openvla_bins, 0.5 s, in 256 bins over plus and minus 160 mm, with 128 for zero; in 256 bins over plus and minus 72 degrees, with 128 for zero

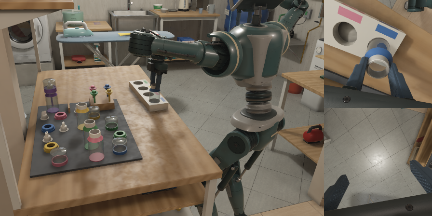R 489 -514 1749, -3 90 44, -72 28 -63, 110. L -34 -109 1404, -11 91 40, 55 39 -74, 37. Base. Camera 639, 3 -90 -44

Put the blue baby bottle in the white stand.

128 128 128 128 128 128 255 128 130 129 128 128 128 120 128 128 128
